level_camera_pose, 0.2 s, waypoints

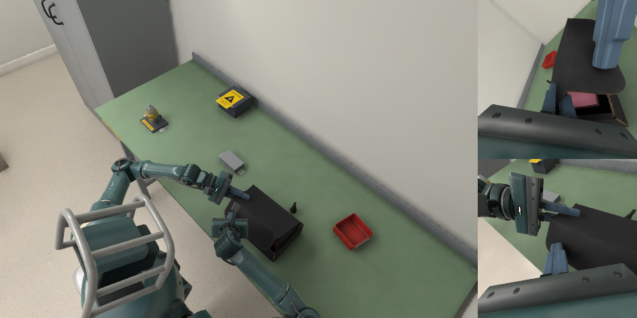R -27 1005 536, 2 64 77, 100 0 -3, 0. L 21 1012 610, 91 32 -27, -41 84 -37, 8. Base. Camera 1136, 0 79 61, 100 0 0
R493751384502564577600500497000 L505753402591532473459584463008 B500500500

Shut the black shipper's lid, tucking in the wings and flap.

R496754386502564576600500497000 L505753402591531472460583462006
